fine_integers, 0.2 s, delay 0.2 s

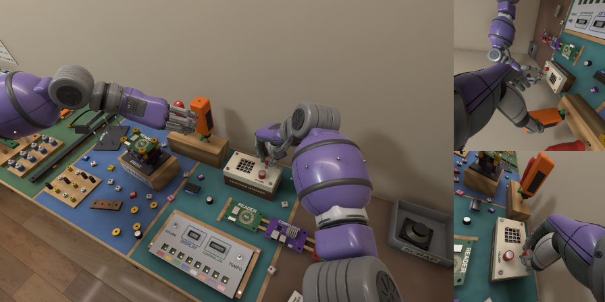R 609 -58 107, 0 0 -100, 49 87 0, 11, tips 15 33 124, 23 57 125, 6 60 125, -10 43 55. L 533 155 231, 71 -8 -70, 8 100 -3, 80, tips 15 1 124, 21 -94 125, 4 -94 126, -13 -95 122. Base. Camera 182 -198 630, 58 36 -74, 45 -89 -7
60859,-5786,10715,-7892,-30401,25,1053,1530,3277,12369,2324,5706,12512,558,5954,12499,-988,4291,5546,53259,15481,23083,818,23465,-710,7984,1461,55,12437,2107,-9433,12486,383,-9424,12563,-1283,-9502,12194,0,0,0

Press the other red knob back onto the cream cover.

60914,-5582,10203,-7914,-30408,-13,0,1531,4877,11869,2172,4888,12289,549,5056,12101,-983,4206,5608,53274,15463,23080,822,23464,-714,7987,1541,-11,12470,2120,-9511,12571,385,-9419,12568,-1287,-9483,12196,2,6,3
